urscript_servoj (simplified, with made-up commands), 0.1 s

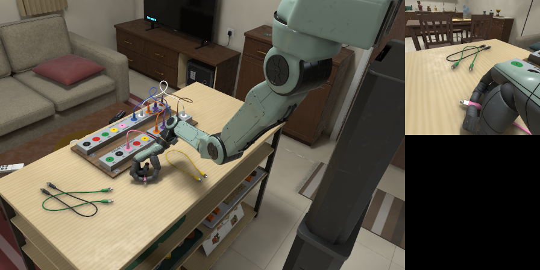R joints 22 23 54 49 -88 -60, 557 -1 3, -35 43 -83, 75 67 3, 0, tips 23 41 128, 25 66 130, 8 52 81, -13 48 73. Torso joints 744. Base. Camera -118 680 931, 43 -69 -58, -81 -58 9
servoj([0.3845, 0.3943, 0.9379, 0.8500, -1.5355, -1.0441])
rq_move(255)
set_thumb([0.023, 0.041, 0.128])
set_index([0.025, 0.066, 0.130])
set_middle([0.008, 0.052, 0.081])
set_ring([-0.013, 0.048, 0.073])
set_torso([0.744])
set_base([0.000, 0.000, 0.0000])

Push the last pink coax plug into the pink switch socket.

servoj([0.3849, 0.3844, 0.9920, 0.8517, -1.5678, -1.0074])
rq_move(254)
set_thumb([0.023, 0.047, 0.126])
set_index([0.025, 0.061, 0.128])
set_middle([0.008, 0.052, 0.077])
set_ring([-0.013, 0.049, 0.071])
set_base([0.000, 0.000, -0.0001])
